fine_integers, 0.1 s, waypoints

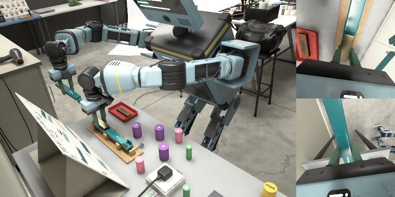R 600 -311 108, 0 0 -100, -100 -1 0, 33. L 594 -38 53, 0 1 -100, 100 2 0, 24. Base. Camera 933 732 644, -53 -67 -52, -75 65 -8
60018,-31123,10753,22356,-22071,-12,3325,59374,-3802,5320,-21980,-22356,-78,2379,0,0,0

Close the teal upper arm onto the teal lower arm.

60032,-31147,10811,22269,-22158,-18,100,59399,-3733,5120,-21979,-22363,-79,0,-28,-8,1
